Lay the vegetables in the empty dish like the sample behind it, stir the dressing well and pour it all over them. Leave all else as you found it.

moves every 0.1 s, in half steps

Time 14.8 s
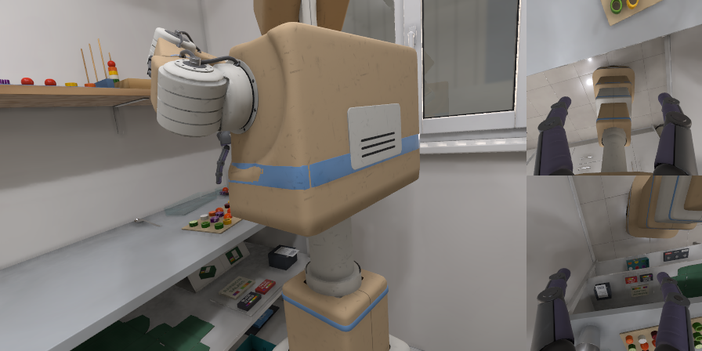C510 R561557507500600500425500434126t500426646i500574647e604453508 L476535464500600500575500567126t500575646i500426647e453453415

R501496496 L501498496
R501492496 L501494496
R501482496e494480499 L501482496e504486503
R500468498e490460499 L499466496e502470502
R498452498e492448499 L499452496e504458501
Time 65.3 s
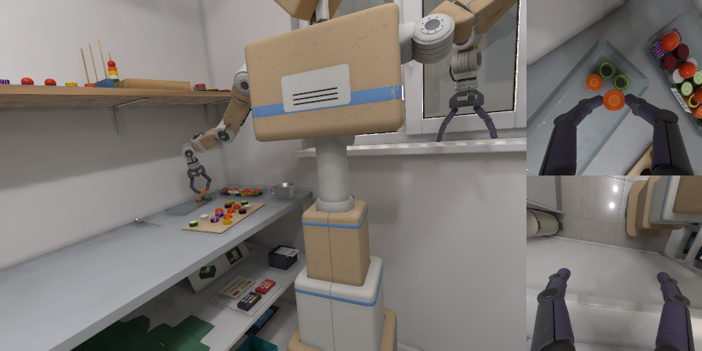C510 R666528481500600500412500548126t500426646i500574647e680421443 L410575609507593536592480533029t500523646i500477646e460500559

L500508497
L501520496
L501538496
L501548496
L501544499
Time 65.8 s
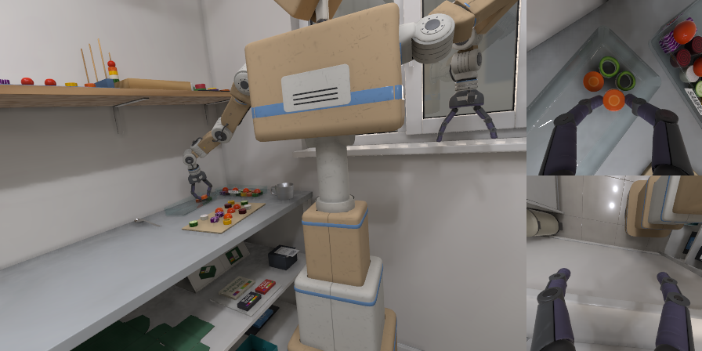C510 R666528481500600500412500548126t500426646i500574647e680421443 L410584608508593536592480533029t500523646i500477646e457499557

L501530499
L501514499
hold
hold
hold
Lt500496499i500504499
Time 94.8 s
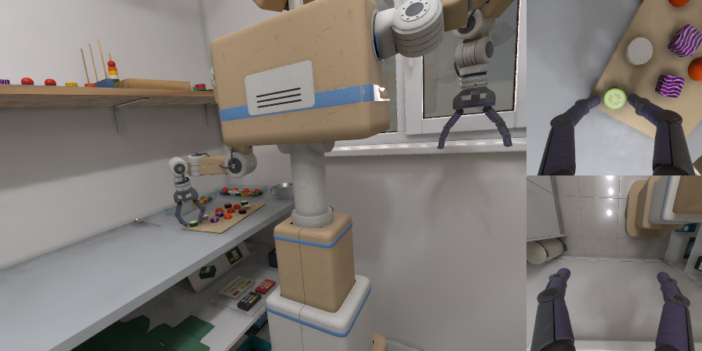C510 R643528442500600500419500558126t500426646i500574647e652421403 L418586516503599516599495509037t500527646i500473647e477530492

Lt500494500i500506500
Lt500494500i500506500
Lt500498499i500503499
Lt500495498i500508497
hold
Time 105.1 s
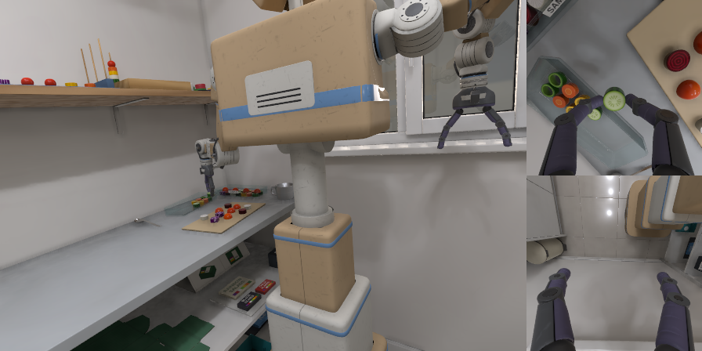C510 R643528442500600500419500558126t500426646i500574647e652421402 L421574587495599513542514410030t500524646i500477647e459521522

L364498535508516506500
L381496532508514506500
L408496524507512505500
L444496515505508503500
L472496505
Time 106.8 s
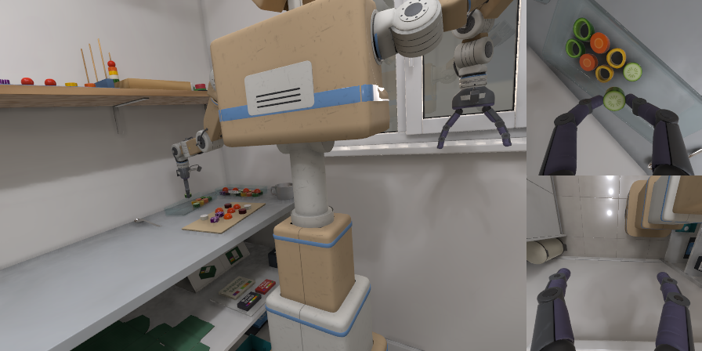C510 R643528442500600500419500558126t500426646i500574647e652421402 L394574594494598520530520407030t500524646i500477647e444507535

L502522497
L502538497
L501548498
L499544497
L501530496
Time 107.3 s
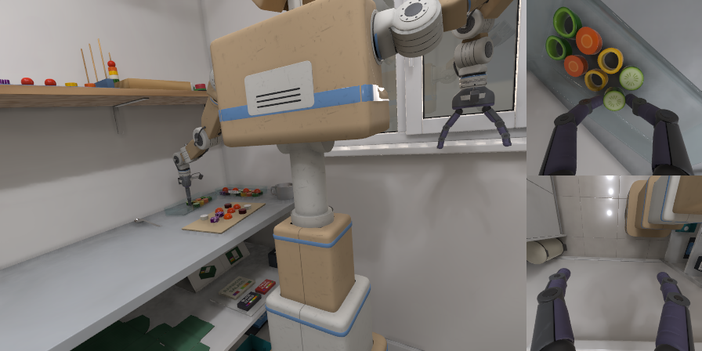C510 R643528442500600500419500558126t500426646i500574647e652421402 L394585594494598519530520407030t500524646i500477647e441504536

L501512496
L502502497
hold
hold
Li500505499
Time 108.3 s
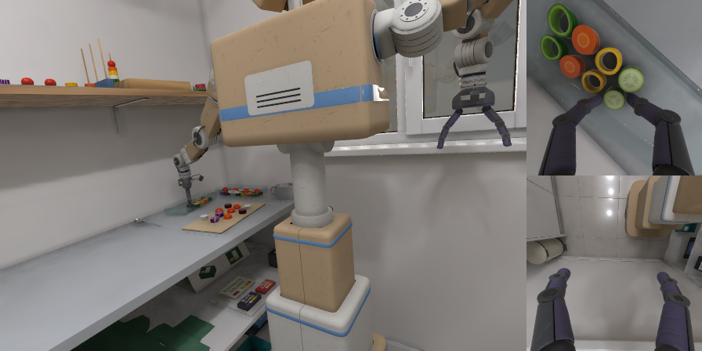C510 R643528442500600500419500558126t500426646i500574647e652421402 L394587594494598519530520407037t500527646i500474647e440503537

hold
Lt500502500
hold
L499492497t500502500
L499486497
L499468497t500501500
L505450493t500499500
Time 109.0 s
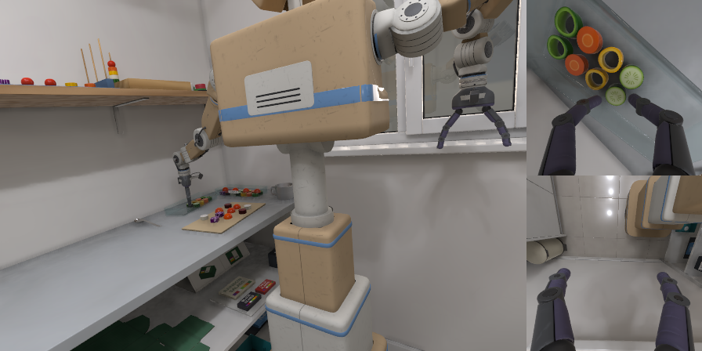C510 R643528442500600500419500558126t500426646i500574647e652421402 L394582594494598520530521407039t500529646i500473647e442505536

L514436473498498503500
L529438447494498505500
L547460418489496509500
L560484395487494513500
L567500381485494511500
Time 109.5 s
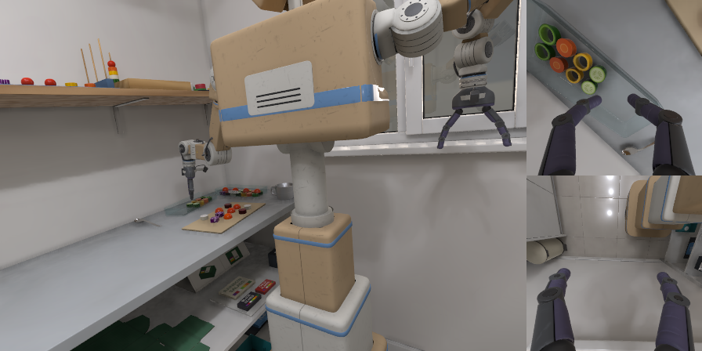C510 R643528442500600500419500558126t500426646i500574647e652421402 L404572576485598512532516407038t500528646i500473647e453521519

L565504380485492511500
L565504380484492513500
L565504380484492513500
L565504380485494511500
L559504385486494510500e456474390
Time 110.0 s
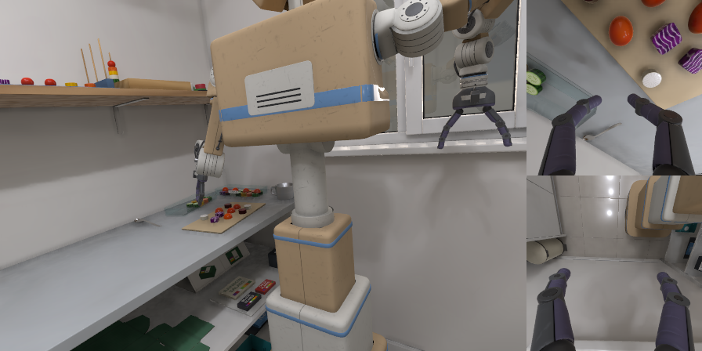C510 R643528442500600500419500558126t500426646i500574647e652421403 L421573546473596499536509407038t500528646i500473647e451526485

L546504408487494508500e458470420
L534502433489494505500
L517500465
L506500485497500501500
hold
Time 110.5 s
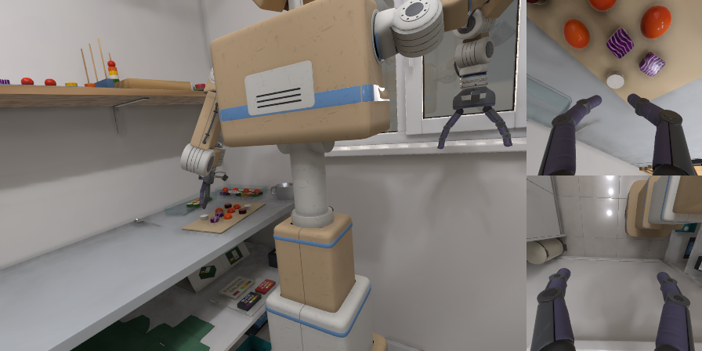C510 R643528442500600500419500558126t500426646i500574647e652421403 L427574534469595493539505408038t500528646i500473647e444520472

hold
hold
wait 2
L496500499
hold
L498500499
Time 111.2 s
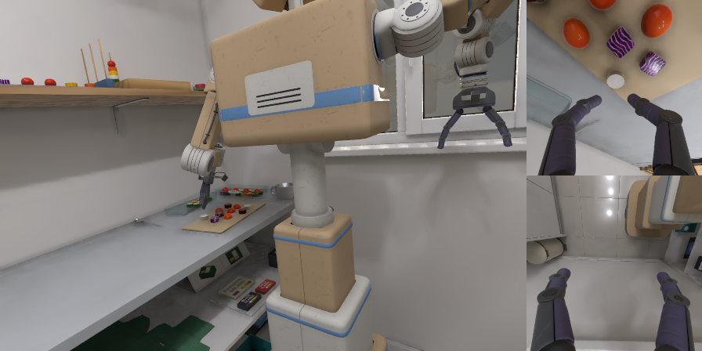C510 R643528442500600500419500558126t500426646i500574647e652421403 L427574534470595493539505408038t500528646i500473647e445521472

hold
hold
L498510499t500503500i500497500
L498524499
L498540499t500502500
L498550499
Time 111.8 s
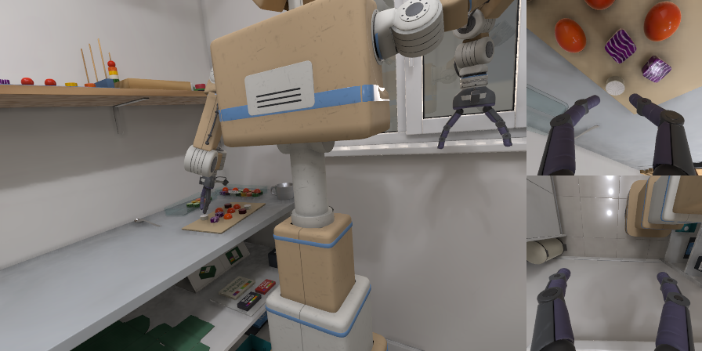C510 R643528442500600500419500558126t500426646i500574647e652421403 L426581534470595492539505408043t500531646i500471647e447522473

L498546499
L498532499
L498516499
hold
hold
Lt500495500i500506499
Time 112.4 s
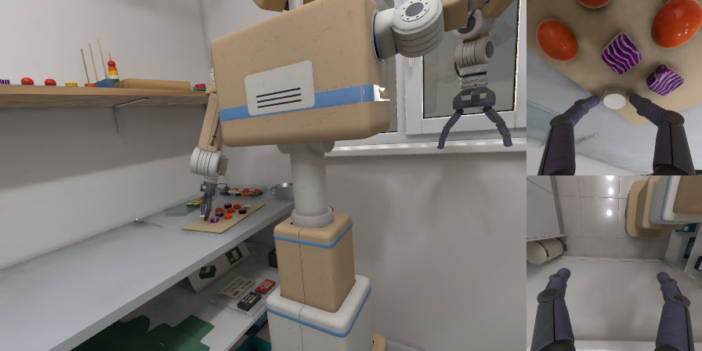C510 R643528442500600500419500558126t500426646i500574647e652421403 L426587534469595493539505408043t500530646i500471647e451523473

hold
Lt500495500i500506500
Lt500495500i500505500
Lt500495500i500505500
Lt500498499i500503499
Lt500496498i500507497
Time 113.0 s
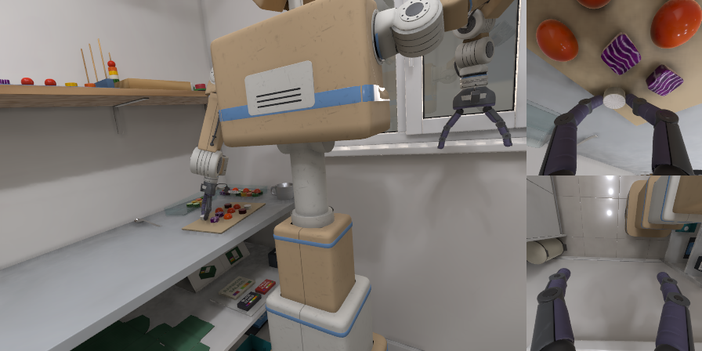C510 R643528442500600500419500558126t500426646i500574647e652421403 L426587534469595493539505408031t500524646i500477647e451523473

hold
L498494499t500495499i500507498
L498472499
L493448503
L474440531502498501500
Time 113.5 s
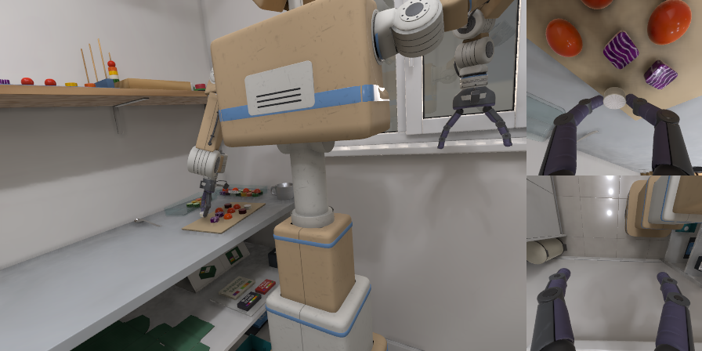C510 R643528442500600500419500558126t500426646i500574647e652421403 L426582534469595493539505408030t500524646i500477646e448522473

L453444565
L433466597503498502500
L423488612506498502500
L418498616508496503500
L418498616507498505500
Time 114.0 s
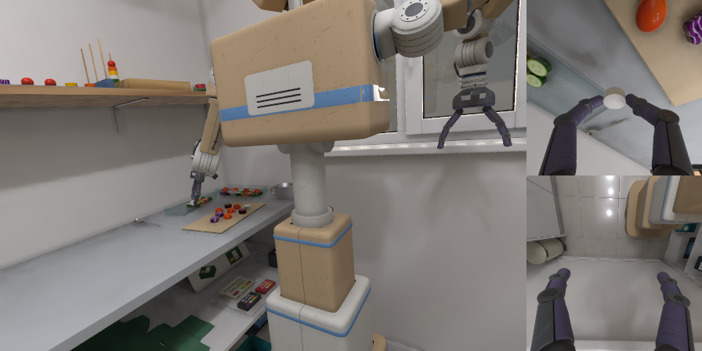C510 R643528442500600500419500558126t500426646i500574647e652421402 L410575558469595495541509409030t500524646i500477646e446524497

L414498618507498505500
L419498614507498505500
L434496593507498505500
L453496565
L476496532505500503500
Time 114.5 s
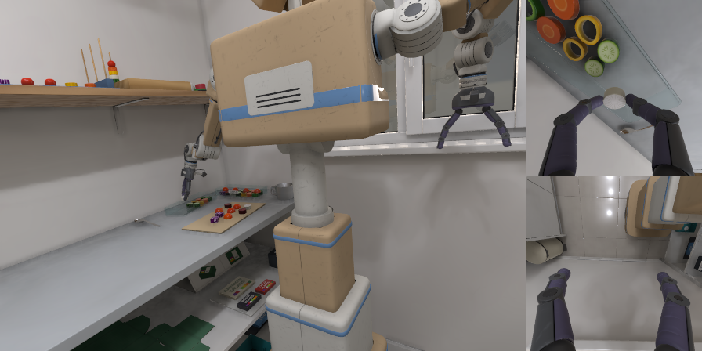C510 R643528442500600500419500558126t500426646i500574647e652421402 L392575584466594498542513410030t500524646i500477646e443513526

L489496512
hold
hold
L501498498
hold
L501498498
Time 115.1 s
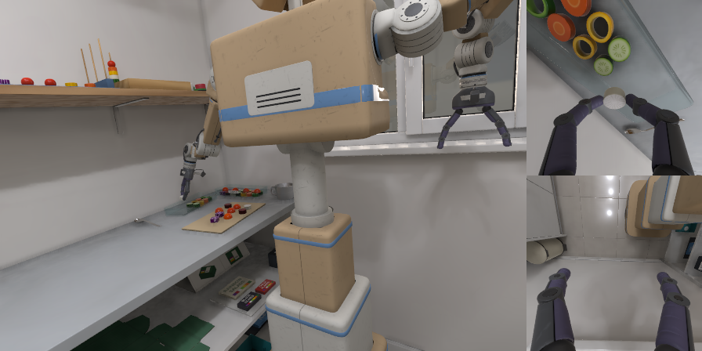C510 R643528442500600500419500558126t500426646i500574647e652421402 L391575586465594499542515411030t500524646i500477646e443512528

L501508498
L503520499
L503538499
L502550497
L502544497
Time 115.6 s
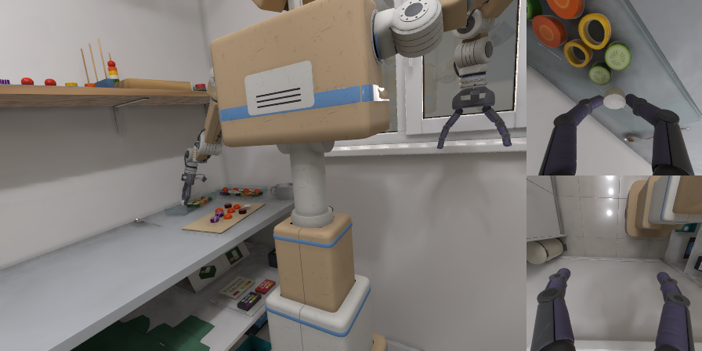C510 R643528442500600500419500558126t500426646i500574647e652421402 L391583586465594499542515411030t500524646i500477646e444511530

L501530498
L501514498
L499502497
hold
hold
Lt500496499i500505499
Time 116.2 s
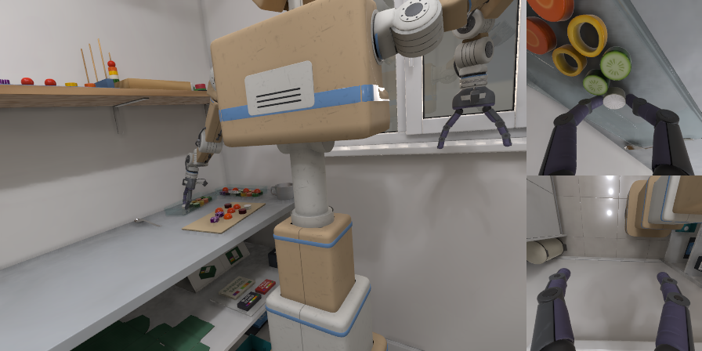C510 R643528442500600500419500558126t500426646i500574647e652421402 L391587586465594499542515411030t500524646i500477646e444510532

Lt500499500i500502500
Lt500501500i500499500
Lt500503500i500498500
hold
hold
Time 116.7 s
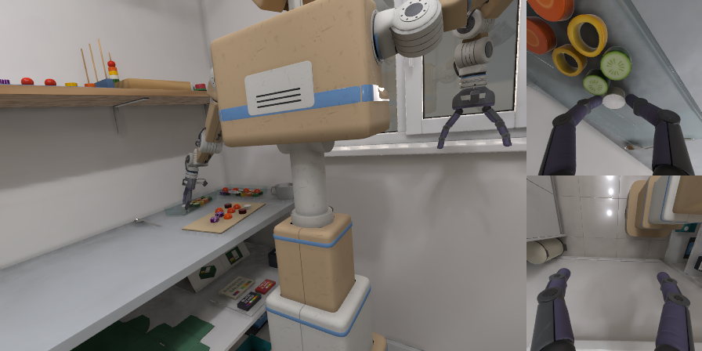C510 R643528442500600500419500558126t500426646i500574647e652421402 L391587586465594499542515411034t500525646i500475647e444510532

hold
L499494497
L499486497t500502501
L499466497
L505446496501498498500t500501500i500499500
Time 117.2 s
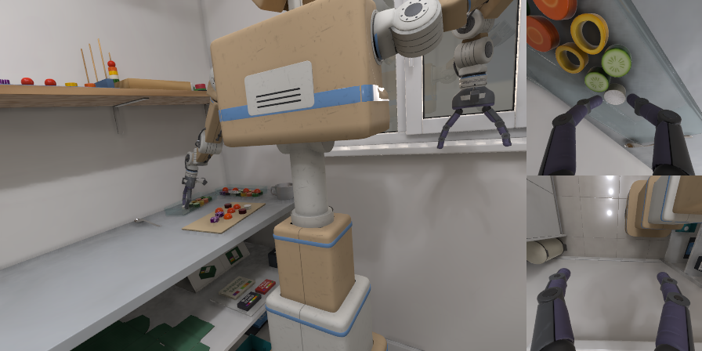C510 R643528442500600500419500558126t500426646i500574647e652421402 L391584586465594499542515411036t500527646i500475647e444511531

L528434488505486496500
L556436475508472491500
L592460461513456487500
L618484452517444482500
L627498446517438482500
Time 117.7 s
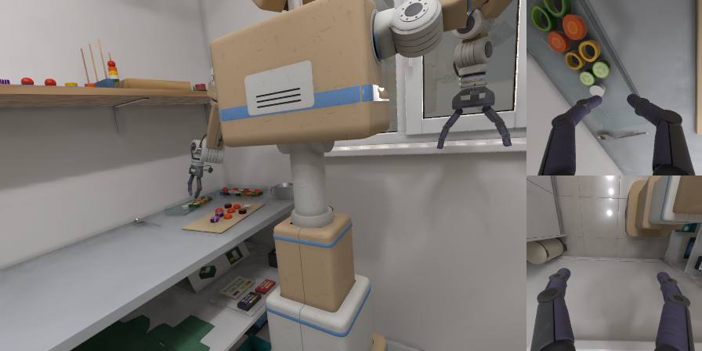C510 R643528442500600500419500558126t500426646i500574647e652421402 L408573580473596500567518428037t500527646i500474647e448519518

L629500446515434481500
L628502447512434479500
L628504447510434478500
L628502447507434478500
L628502447506432480500
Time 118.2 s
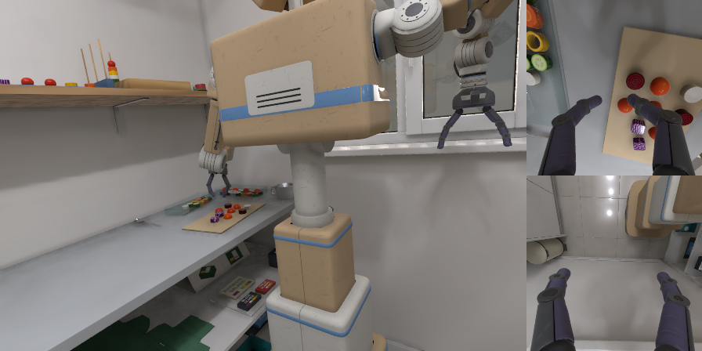C510 R643528442500600500419500558126t500426646i500574647e652421402 L442573567489599501597511478037t500528646i500474647e450524504

L628502447503432478500
L625502448502434479500
L598500460500448483500e505502486
L569500470499464487500
L537500484500480493500
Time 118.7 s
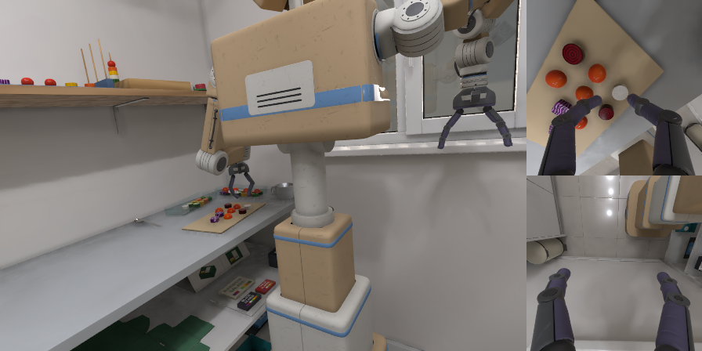C510 R643528442500600500419500558126t500426646i500574647e652421403 L469574556503600502596496526037t500528646i500474647e450525498

hold
L502498497499496497500
hold
hold
hold
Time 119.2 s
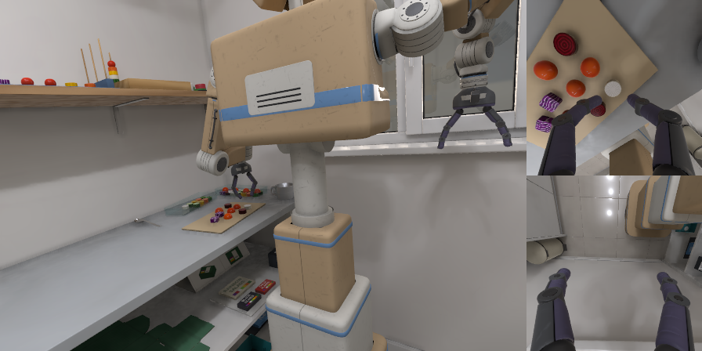C510 R643528442500600500419500558126t500426646i500574647e652421402 L471574555505600502595495531037t500528646i500474647e451526497

L498510499t500503500i500496500
L498524499
L501540498
L499550497
L499546497
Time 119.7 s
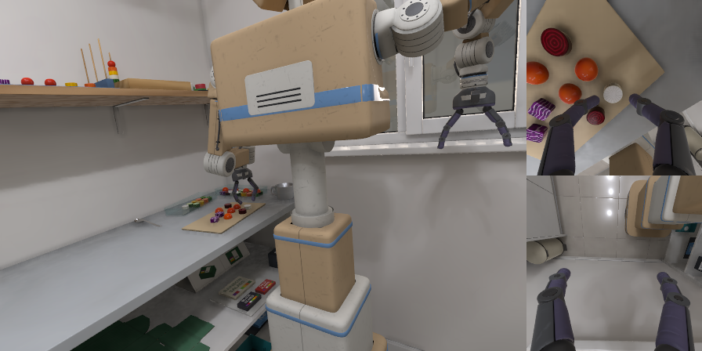C510 R643528442500600500419500558126t500426646i500574647e652421402 L472582555506600501595494531044t500530646i500470647e459528495

L501532496
L499516497
hold
hold
hold
Lt500495500i500505500
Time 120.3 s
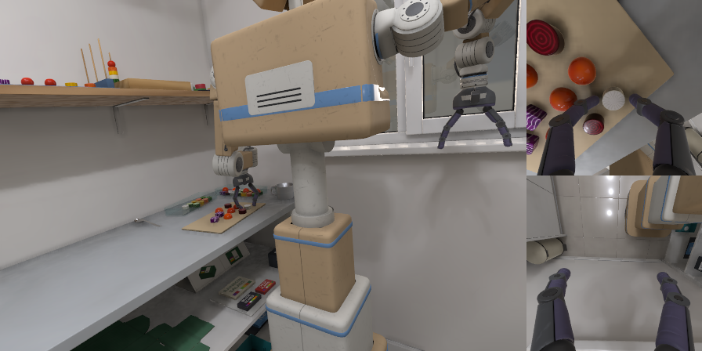C510 R643528442500600500419500558126t500426646i500574647e652421402 L472587554505600502595495531044t500530646i500470647e465529494

hold
Lt500495500i500505500
Lt500495500i500505500
Lt500495500i500505500
Lt500498500i500502500
Lt500497499i500506498
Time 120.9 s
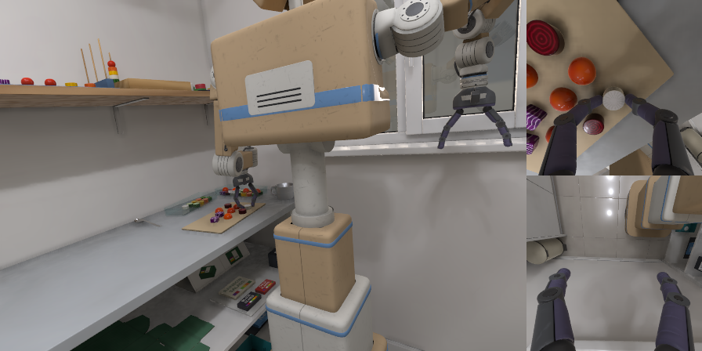C510 R643528442500600500419500558126t500426646i500574647e652421402 L472586554505600502595495531031t500523647i500476647e465529494

Lt500496498i500508497
L498484499t500494498
L498458499i500507498e457494502
L478442507
L443440519
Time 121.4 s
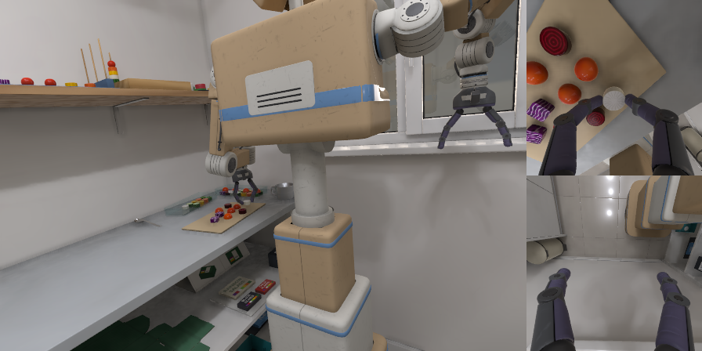C510 R643528442500600500419500558126t500426646i500574647e652421402 L471580555505600502595495531029t500523646i500477646e457528495

L406456535499498497500
L382478545499496497500
L370494549501494498500
L363498552501494498500
L361500550501494498500
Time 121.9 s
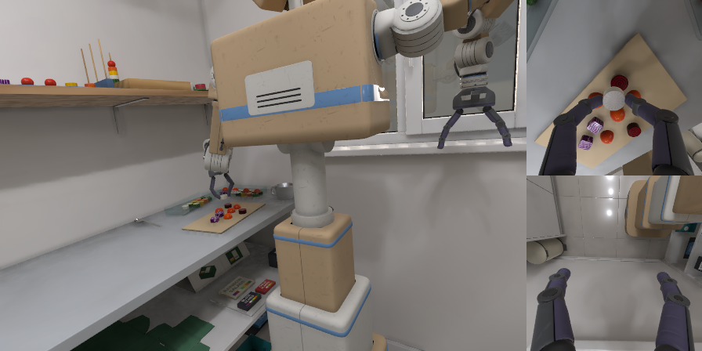C510 R643528442500600500419500558126t500426646i500574647e652421402 L441574566507600502594492534029t500523646i500477646e454525508

L365500548501496498500
L362500549503496499500
L362500549502496501500
L381500542502496501500
L410498533502496501500
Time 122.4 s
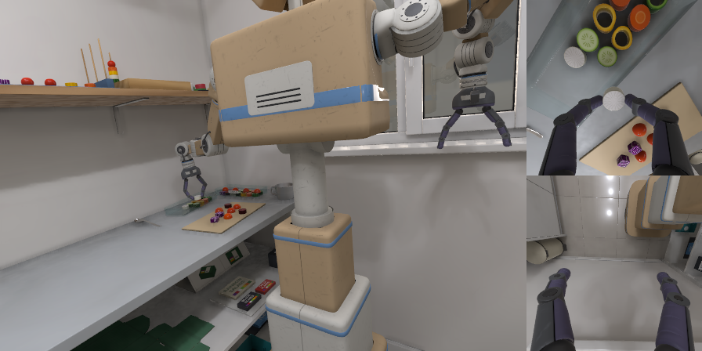C510 R643528442500600500419500558126t500426646i500574647e652421402 L407575579510599503592489538029t500523646i500477646e447510533

L445496520
L472496510
hold
hold
hold
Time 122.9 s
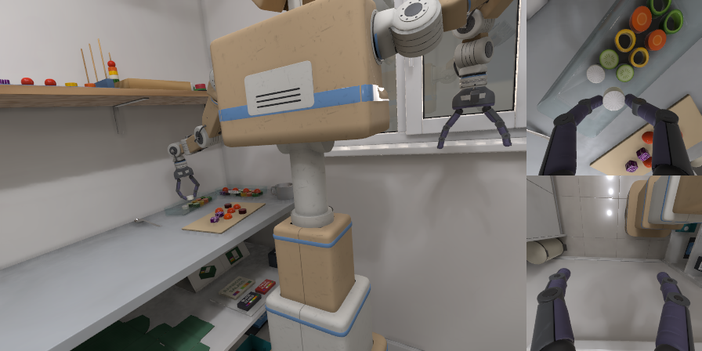C510 R643528442500600500419500558126t500426646i500574647e652421402 L400575582510599504591490539029t500523646i500477646e442503538

L499498497
hold
hold
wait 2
L502494497
hold
